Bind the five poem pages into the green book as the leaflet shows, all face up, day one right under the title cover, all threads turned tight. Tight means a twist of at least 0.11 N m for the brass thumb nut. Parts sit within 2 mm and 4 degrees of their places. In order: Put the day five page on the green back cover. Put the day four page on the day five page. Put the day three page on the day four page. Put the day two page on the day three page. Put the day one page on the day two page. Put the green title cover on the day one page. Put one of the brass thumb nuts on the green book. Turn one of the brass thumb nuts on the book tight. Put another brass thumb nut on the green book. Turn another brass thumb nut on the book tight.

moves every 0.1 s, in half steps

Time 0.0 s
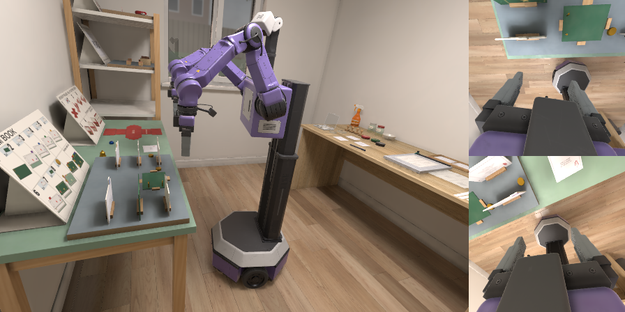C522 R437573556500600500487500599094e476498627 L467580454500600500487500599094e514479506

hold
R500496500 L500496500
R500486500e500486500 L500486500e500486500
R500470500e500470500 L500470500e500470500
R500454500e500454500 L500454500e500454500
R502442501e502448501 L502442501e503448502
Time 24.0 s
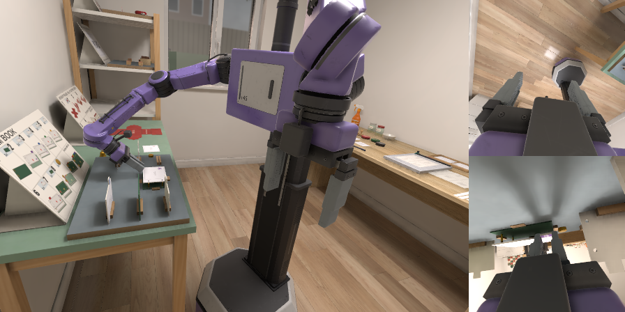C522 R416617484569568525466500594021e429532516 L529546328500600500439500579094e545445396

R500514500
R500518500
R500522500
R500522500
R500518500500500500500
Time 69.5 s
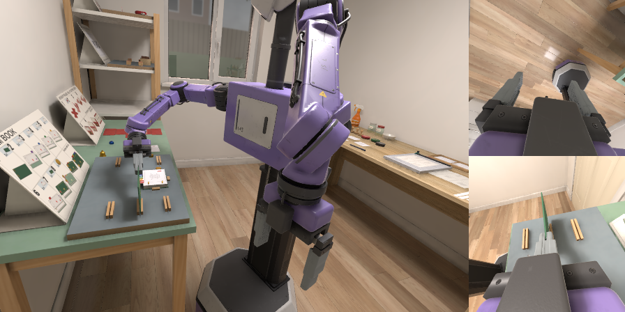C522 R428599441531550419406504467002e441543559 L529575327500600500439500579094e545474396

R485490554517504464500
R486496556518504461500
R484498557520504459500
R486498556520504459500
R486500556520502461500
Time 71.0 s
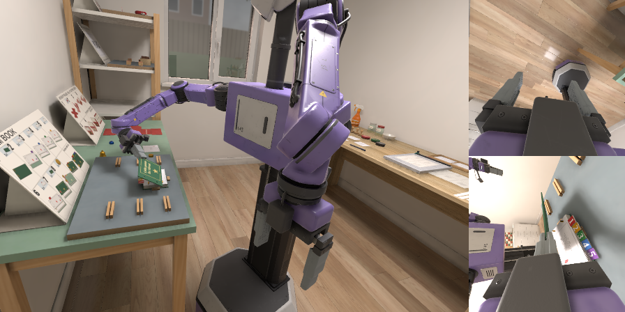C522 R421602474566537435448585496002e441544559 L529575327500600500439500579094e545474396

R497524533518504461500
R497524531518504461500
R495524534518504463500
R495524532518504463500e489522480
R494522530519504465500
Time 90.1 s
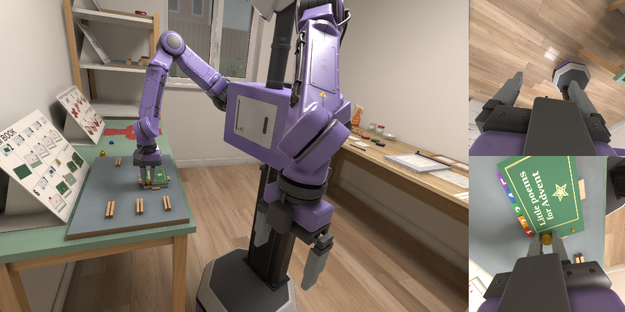C522 R430620458501600499599499514023e440495503 L530575327500600500439500579094e545474396

R498502502502566502500
R497502505502556502510 L498500500
R497502503500534502500
L498498502
R500500500500470500500e509496486
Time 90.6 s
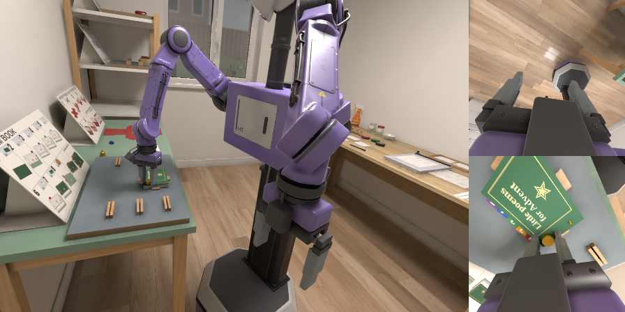C522 R430620459500600500598500483033e448490491 L529575328500600500439500579094e545474396

R502500500502418500500e508498490
R502500500502376500500
R500500500500360500500
R500498500500356498500 L500500500
R500500502500356498500
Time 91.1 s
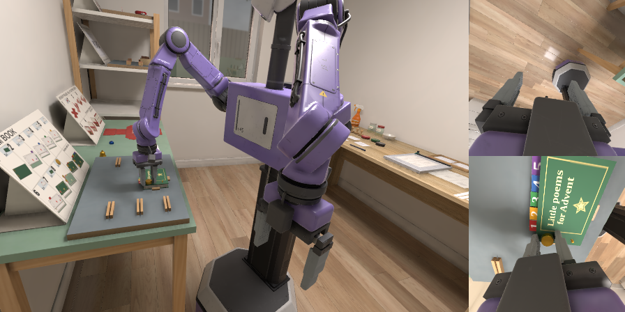C522 R430620459500600501571500570033e446491494 L529575327500600500439500579094e545474396

R500500500500358500500e460526560
R500500500500358500500
R500500498500358500500
R500500500500356500500e465540563
R498500500500356500500
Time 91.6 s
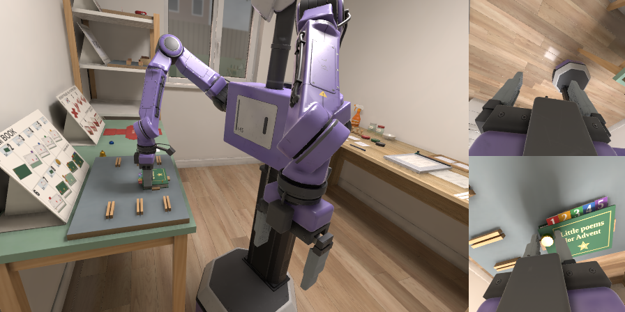C522 R430620459500600500469500595033e438497508 L529575327500600500439500579094e545474396

R500500502500358498500e470546560
R500500500500358500500
R500500500500358500500e477544546
R500500500500356500500
R500500500502358500500e483540536
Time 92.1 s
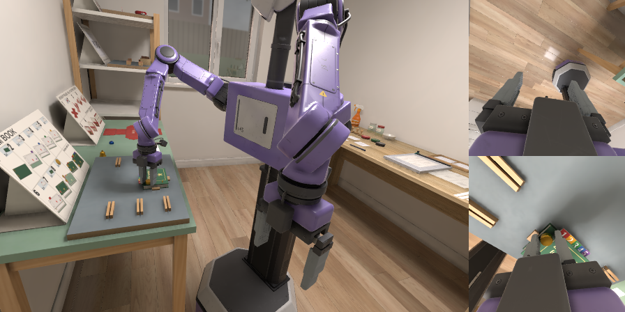C522 R430620459500600500401500515033e432507519 L529575327500600500439500579094e545474396

R500500500500358500500
R500500500500358500500e489538533
R500500500500356500500
R500498500500356500500e493532524
R500498500500356500500
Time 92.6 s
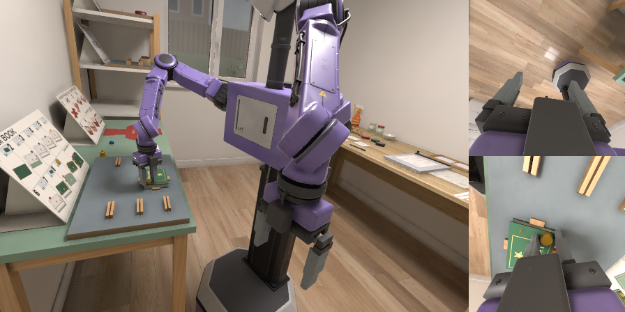C522 R430620459500600500442500418033e430515526 L529575328500600500439500579094e545474396

R500500500500358500500e495530522
R500500500500358500500
R500500500500356500500e496530519
R500500500500356500500
R500500500500356498500
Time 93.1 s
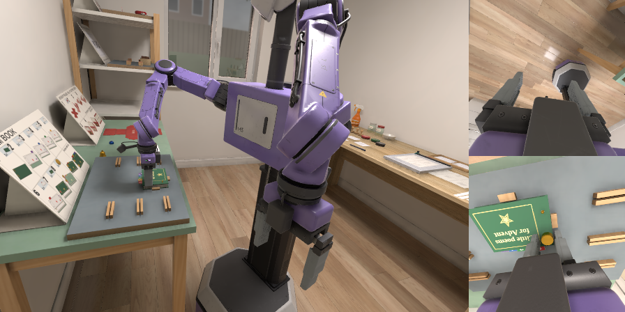C522 R430620459500600500547501412033e429521530 L529575328500600500439500579094e545474396

R500500500500358498500e499520513
R500500500500358500500
R500500500500392500500e498520511
R500500500500440500500
hold
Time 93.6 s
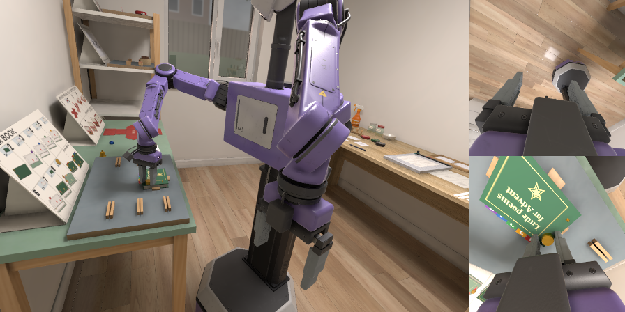C522 R430620459500600501596500473033e429525532 L529575327500600500439500579094e545474396

hold
R500500500500500500500
R500500500500500500467
hold
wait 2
R500500500500502500500
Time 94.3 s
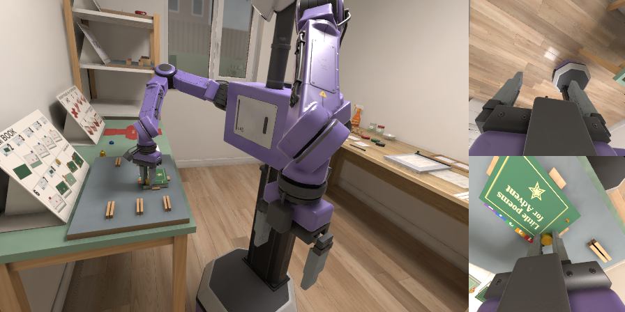C522 R430620459500600500597500474023e429525532 L529575327500600500439500579094e545474396

R500500500500534500500
R500500500500578500500
R500500500500614500500e502482489
R500500500500630502500
R500500500500634502500e502482489
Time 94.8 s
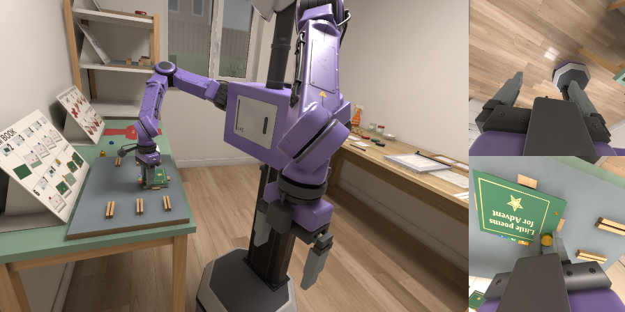C522 R430620459500600500566500425023e429522531 L529575328500600500439500579094e545474396

R500500500500636502500
R500500500500636500500e502482489
R500500500500634500500
R500500500500634500500e504476481
R500500500500634500500e504476483
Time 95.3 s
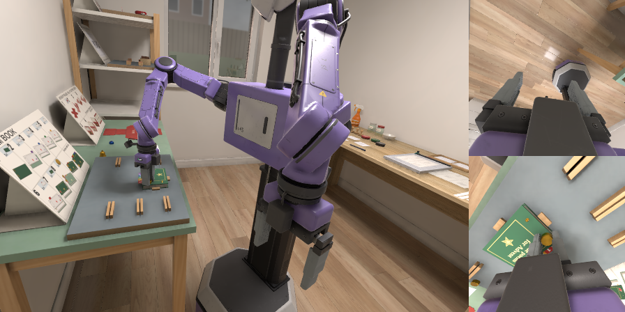C522 R430620459500600500469500405023e430517528 L529575328500600500439500579094e545474396

R500500500500636500500
R500500500500636500500e505472478
R500500500500636500500
R500500500502634500500e508470474
R500500500502634500500
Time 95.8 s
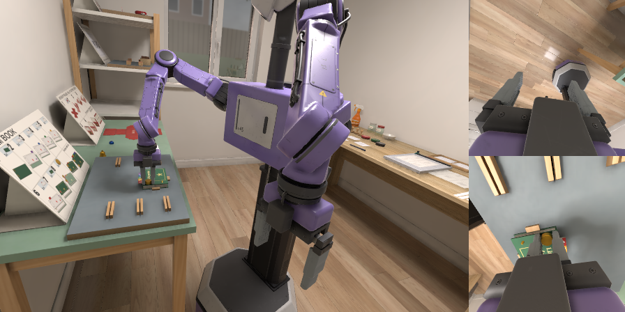C522 R430620459500600500402500479023e431511523 L529575328500600500439500579094e545474396

R500500500502634500500e511468467
R500500500500636502500
R500500500500636502500e516464462
R500500500500636500500
R500500500500634500500e521464456
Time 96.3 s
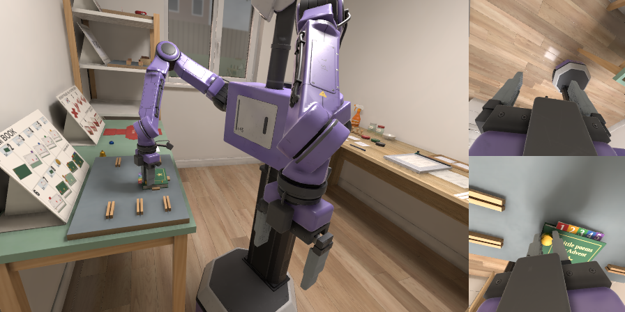C522 R430620459500600500433500574023e434503515 L530575328500600500439500579094e545474396

R500500500500634500500
R500500500500634500500e529462444
R500500500502634500500e530464442
R500500500502634500500e532468442
R500500500502634502500e536472441
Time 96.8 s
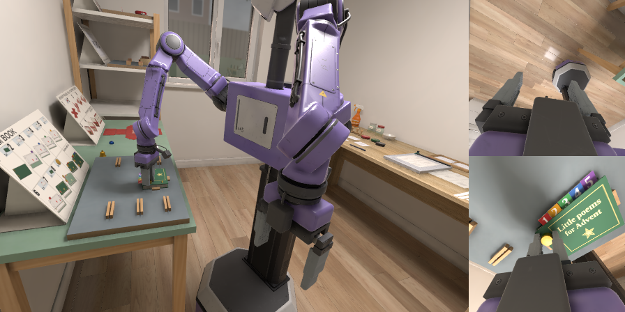C522 R430620459501600500530500595023e440494503 L529575327500600500439500579094e545474396

R500500502502634502500
R500500502502634502500
R500500502500634500500
R500500502502622500500
R500500502502606500500e537490445
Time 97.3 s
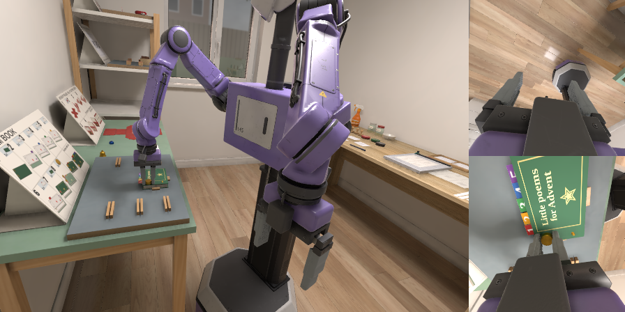C522 R430620459500600500597500524023e449490491 L529575327500600500439500579094e545475396

R500500500502578502500
R500500500500556502510e530496459
R500500500500532500500
hold
hold
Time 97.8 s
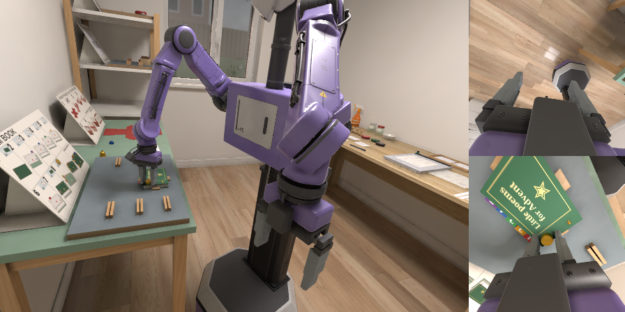C522 R430620459500600500598500482033e454489483 L530575327500600500439500579094e545474396

hold
R500500500500464500500
R500500500500416500500
R500500500500376500500
R500500500500360500500
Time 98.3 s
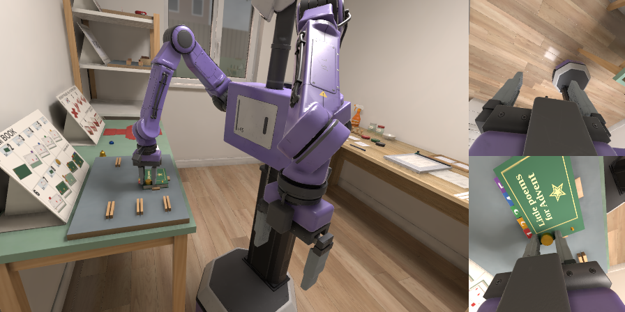C522 R430620459500600500598500522033e452489486 L530575327500600500439500579094e545474396

R500500500500358500500e465510547
R500500500500358500500
R500500500500358500500
R500500500500358500500e460524560
R500500500500358500500
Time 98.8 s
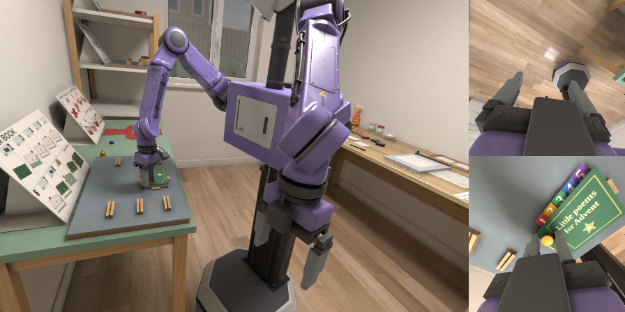C522 R430620459500600500524500597033e444492497 L529575327500600500439500579094e545474396

R498500500500358500500
R498500502500358498500e463538564
R500498500500358498500e463542565
R500498500500358500500
R500500500500356500500e473544553
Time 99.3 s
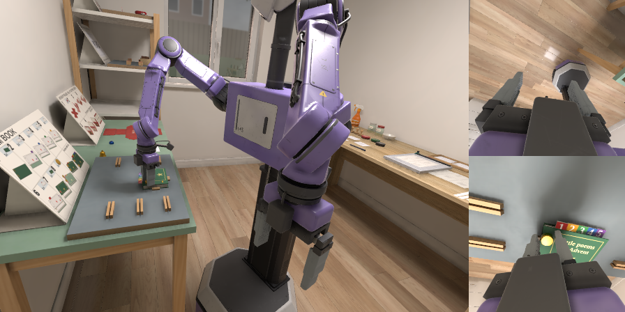C522 R430620459500600500424500565033e436500512 L529575327500600500439500579094e545474396

R500500500500356500500
R500500500500358500500e479544546
R500500500500358500500
R500500500500358500500e485540536
R500500500500356500500
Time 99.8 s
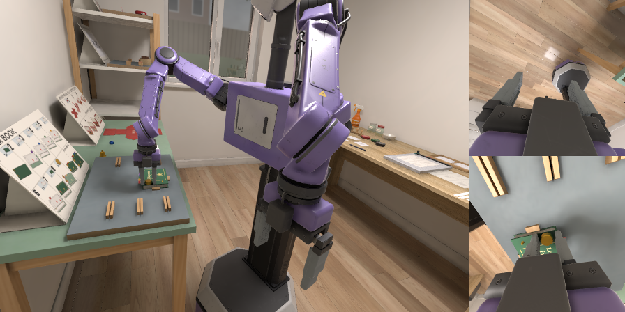C522 R430620459500600500408500461033e432509521 L529575328500600500439500579094e545474396

R500500500500356500500e490538531
R500500500500356500500
R500500500500358500500e492534528
R500498500500358500500
R500500500500356500500
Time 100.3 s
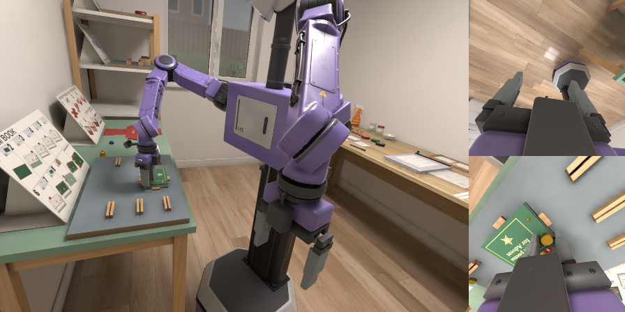C522 R430620459500600500493500400033e430517527 L529575327500600500439500579094e545474396

R500500500500356500500e496528519
R502500500500356498500
R500500502500358498500
R500500500500358500500e498522517
R500500500500392500500
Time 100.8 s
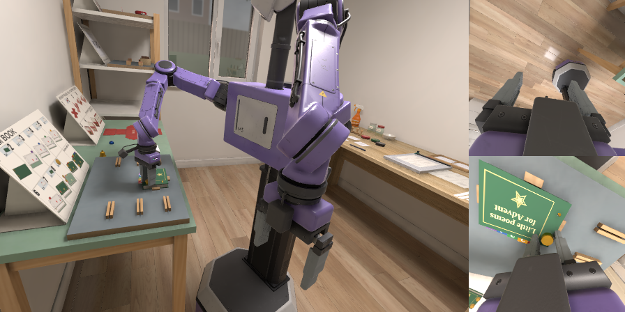C522 R430620459500600500586500449033e429522531 L529575328500600500439500579094e545474396

R500500500500440500500
hold
hold
R500500500500500500500
R500500500500500500467
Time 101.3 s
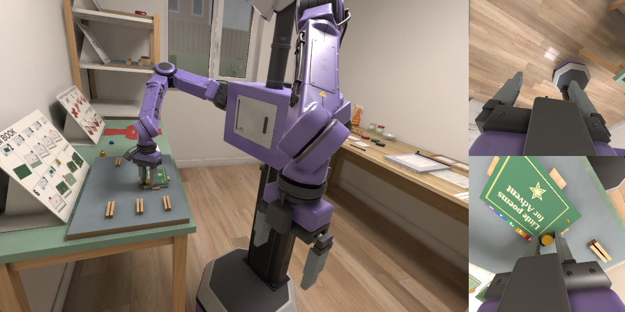C522 R430620459500600500597500474033e429523532 L529575328500600500439500579094e545474396

hold
hold
hold
R500498500500502500500
R500500500500534500500
R500500500500578500500
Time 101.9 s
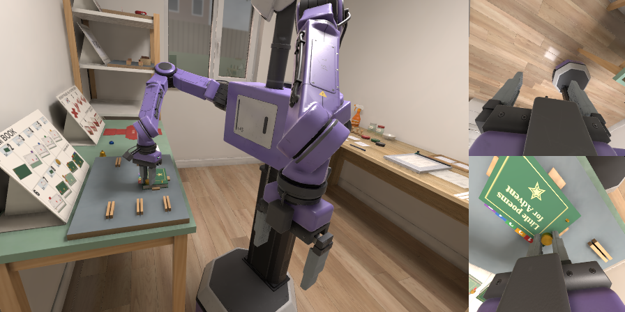C522 R430620459500600500595500470024e429523531 L529575327500600500439500579094e545474396

R500500500500616500500e502482491
R500500500500630502500
R502500500500634502500e502480491
R502500500500634502500
R500500500500636500500
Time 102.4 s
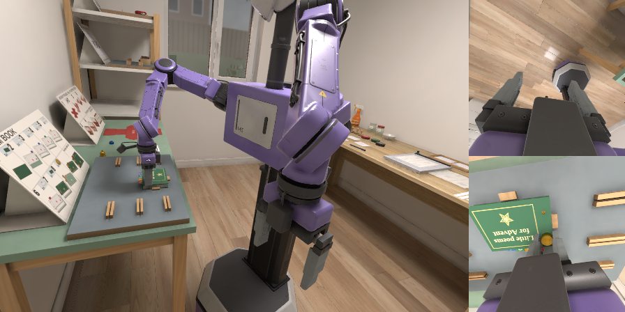C522 R430620459500600500530500405024e429519529 L529575327500600500439500579094e545474396

R500500500500634500500e504474481
R500500500500636500500
R500500500500634500500e505474478
R500500500500636500500
R500500500500634500500e509470475
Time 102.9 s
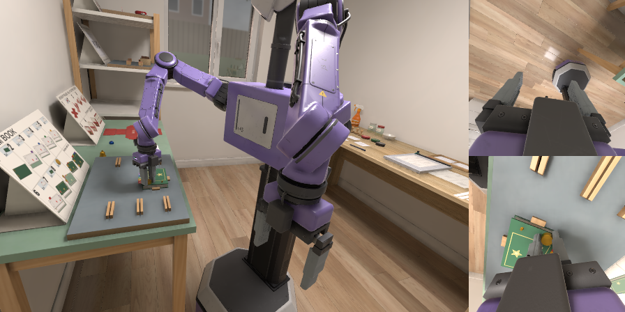C522 R430620459500600500433500426024e431512524 L529575328500600500439500579094e545474396

R500500500502636500500
R500500500502634500500e512468469
R500500500502636500500
R500500500500634500500e515466464
R500500500500636500500
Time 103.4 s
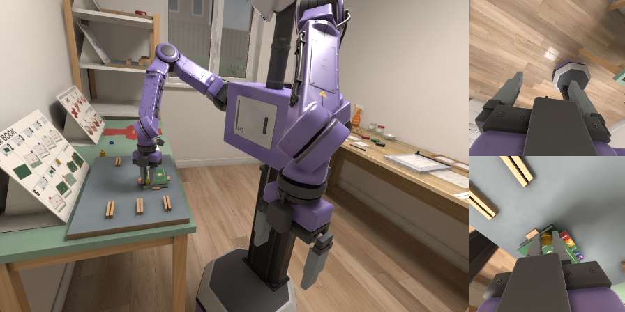C522 R430620459500600500402500521024e433505517 L529575328500600500439500579094e545474396

R500500500500634500500e519464457
R500500500500634500500
R500500500502634500500e528464449
R500500500502636500500
R500500500500636500500e533468444
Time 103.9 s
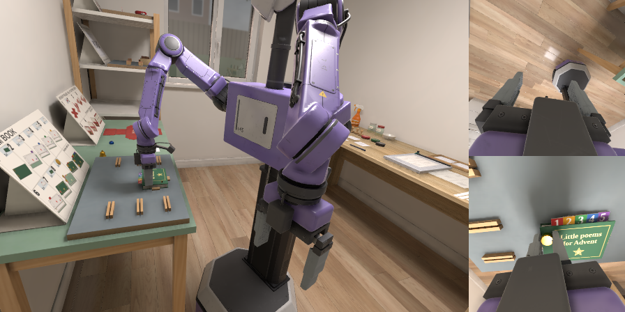C522 R430620459501600500469500595024e439496506 L529575328500600500439500579094e545474396

R500500500500634502500
R500500502502634502500e534474441
R500500502502634502500
R500500502502634502500
R500500502502634500500
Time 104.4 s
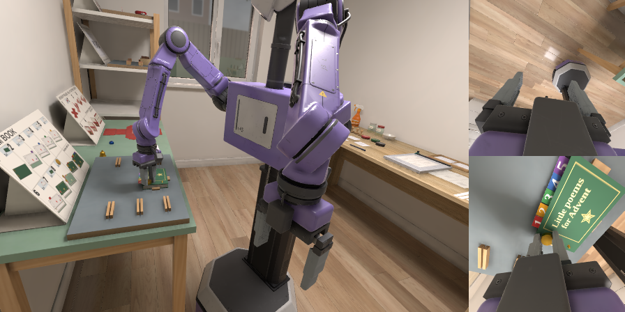C522 R430620459500600500566500575024e447490493 L529575327500600500439500579094e545474396

R500500500500634500500e533490454
R500500500500622500500
R500500500500604502500
R500500500502578500500
R500500500502554500510
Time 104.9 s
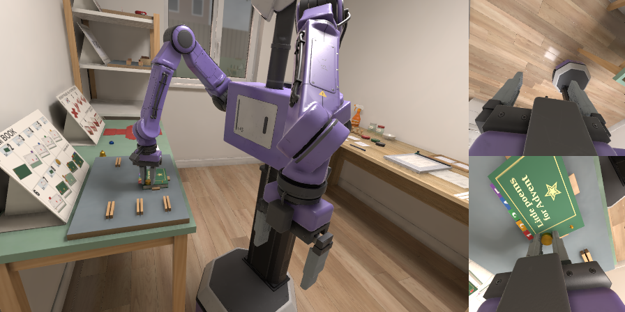C522 R430620459500600500600500496024e453489484 L529575328500600500439500579094e545474396

R500500500500532500509
hold
R500500502500470500500
R500500502500416500500
R500500500500376500500
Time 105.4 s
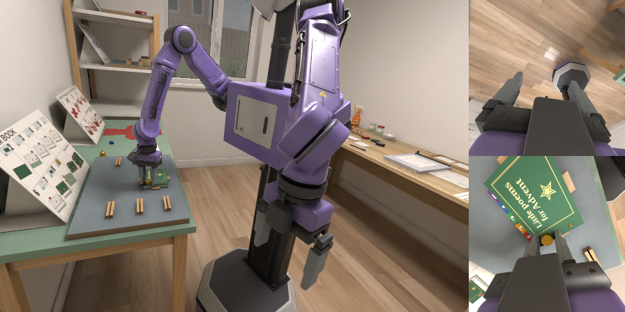C522 R430620459500600500600500501033e453489484 L530575327500600500439500579094e545474396

R500500500500360500500
R500500500500356500500
R500500500500356500500e464514551
R500500500500358500500
R500500500500358500500
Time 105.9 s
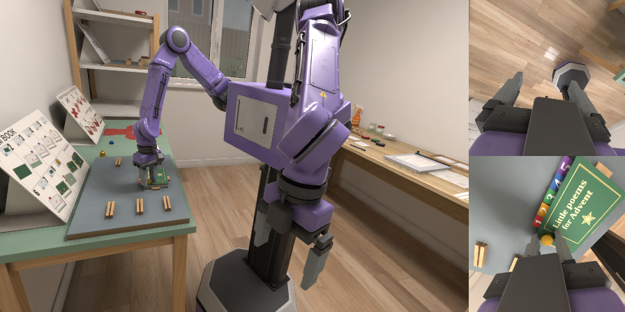C522 R430620459500600500544500590033e446491494 L530575327500600500439500579094e545474396

R498500500500358500500e460526562
R500500500500358500500
R500498500500358500500e460538568
R500498500500358500500
R500500500500358500500
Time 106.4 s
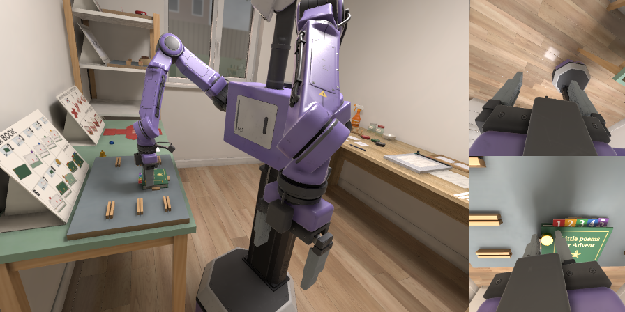C522 R430620459500600500440500580033e438498508 L529575327500600500439500579094e545474396

R500500500500358500500e472544551
R500500500500358500500
R500500500502358500500e476546550
R500500500502356500500
R500500500500356500500
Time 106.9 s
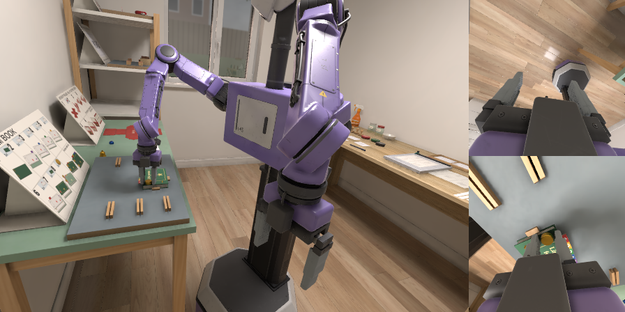C522 R430620459500600501402500482033e432507519 L529575328500600500439500579094e545474396

R500500500500356498500e487538536
R500500500500358500500
R500500500500358500500e490536531
R500500500500358500500
R500500500500356500500
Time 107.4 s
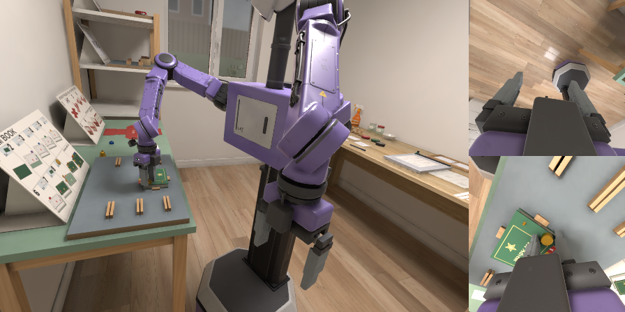C522 R430620459500600500472500404033e430515526 L529575328500600500439500579094e545474396

R500500500500356500500e495528524
R500498500500356500500
R500500502500358498500
R500500500500356500500e498526517
R500500500500358500500
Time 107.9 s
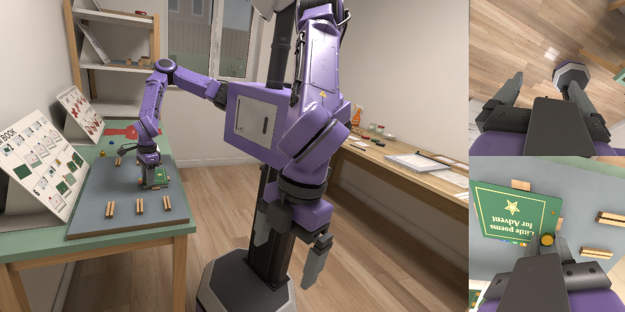C522 R430620459500600500573500432033e429521530 L529575328500600500439500579094e545474396

R500500500500392500500
R500498500500440500500
hold
hold
hold
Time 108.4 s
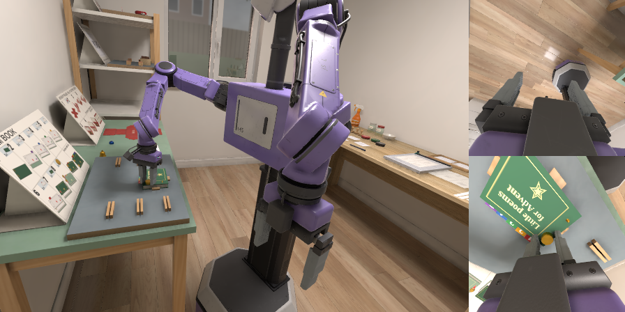C522 R430620459500600500597501474033e429523531 L529575327500600500439500579094e545475396

R500500500500500498467
hold
R500502500500500500500
hold
R500500500500514500500
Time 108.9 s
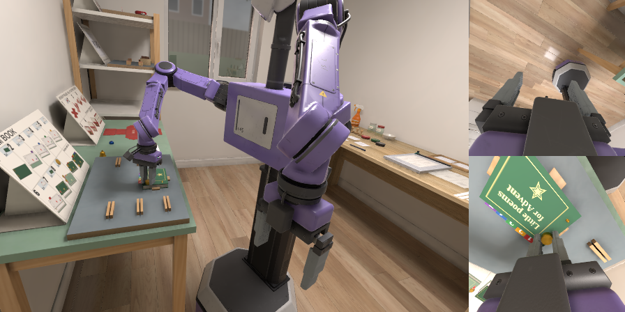C522 R430620459500600500597500474024e429523531 L530575328500600500439500579094e545475396

R500500500500556500500e500496498
R500500500500598500500
R500502500500626500500
R500502500500634500500e503476485
R500502500500636500500
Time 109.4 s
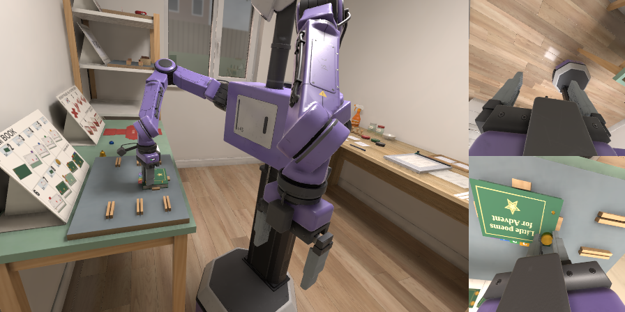C522 R430620459500600500558500418024e429520529 L529575328500600500439500579094e545474396

R500502500500636500500e503480487
R500502500500634500500
R500502500500634500500e504476483
R500502500500636500500
R500502500500636500500e507470476
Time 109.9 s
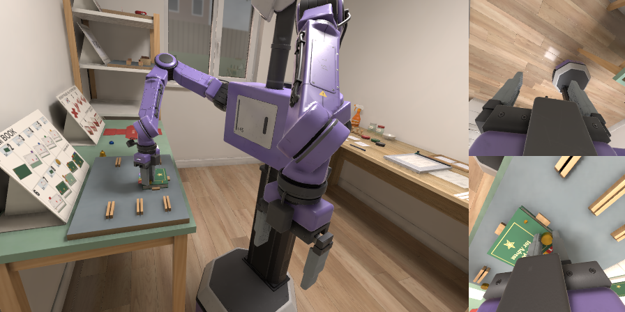C522 R430620459500600500459500409024e430514525 L530575328500600500439500579094e545474396

R500502500500636500500e507470476
R500502500500634502500
R500502500500634502500e511468467
R500502500500636500500
R500502500500636500500e515466464
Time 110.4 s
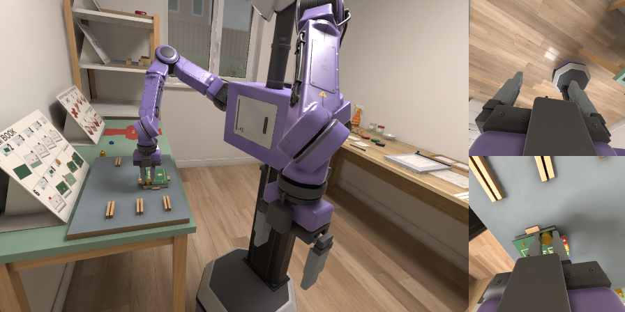C522 R430620459500600500401500490024e433507519 L530575328500600500439500579094e545474396

R500502500500636500500
R500502500500634500500e520462453
R500502500502636500500
R500502500502636500500e527464447
R500502500500636500500
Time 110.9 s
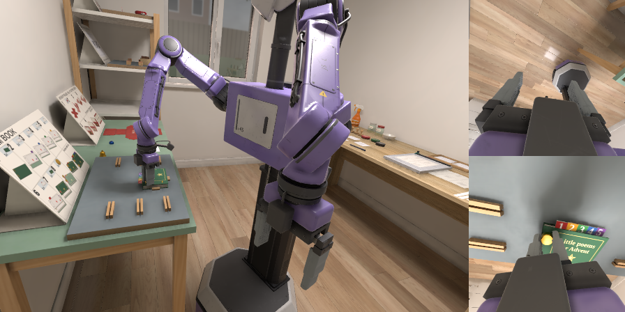C522 R430620459500600500442500581024e437498509 L530575328500600500439500579094e545474396

R500502500500634502500e533468444
R500502500500634502500
R500502500500634500500
R500502500502636500500
R500502500502634500500e535482443
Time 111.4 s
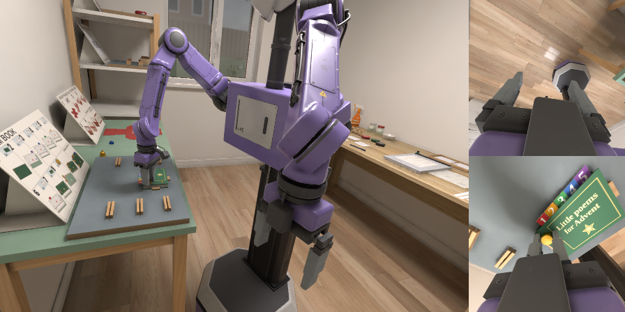C522 R430620459500600500541500591024e445491496 L529575327500600500439500579094e545474396

R500502500502634502500
R500502502502634502500
R500502502502636502500e533492454
R500502502500636500500
R500502502500630500500e538498451
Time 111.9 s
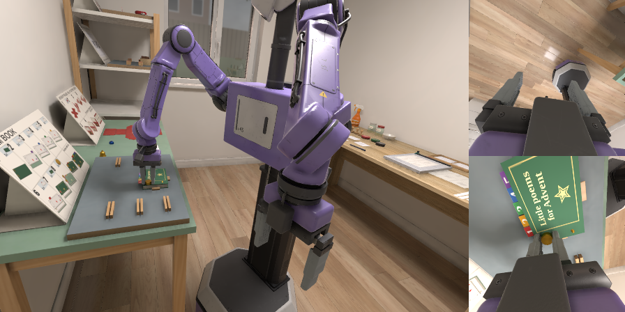C522 R430620459500600500599500510024e452489486 L530575327500600500439500579094e545474396

R500502502500620500500e548500438
R500502502502606500500e551504433
R500502500502590500500
R500502500502572500500e535508455
R500502500502556502500
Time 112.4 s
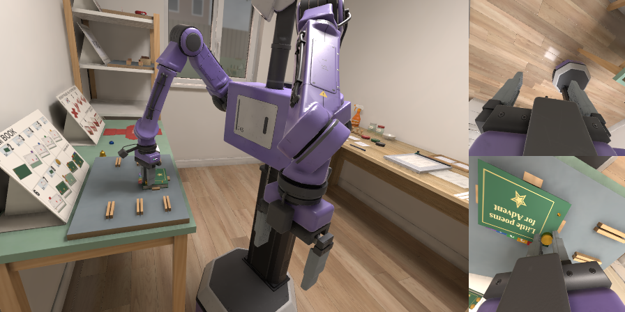C522 R430620459500600500577500436024e461489474 L530575327500600500439500579094e545474396

R500502500500540502500
hold
R500502500500508500500
hold
hold
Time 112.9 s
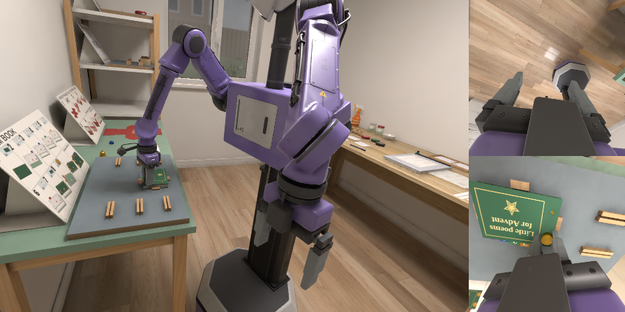C522 R430620459500600500564500423024e464489472 L529575328500600500439500579094e545474396

R500502500500522500500
R500502500500540500500
R500502500500538500500
hold
hold
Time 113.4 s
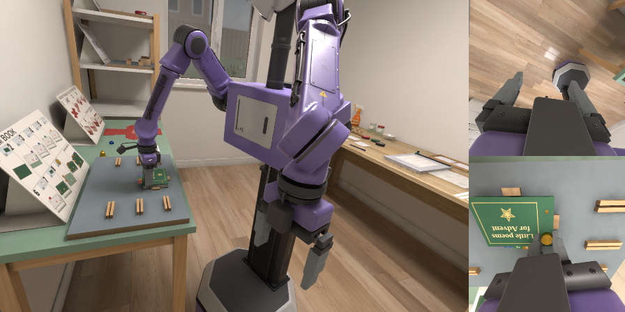C522 R430620459500600500548500413024e465490470 L530575327500600500439500579094e545474396

R500502502500502500500
hold
R500502502500504500500
R500502502502518500500
R500502500500534500500e525510472
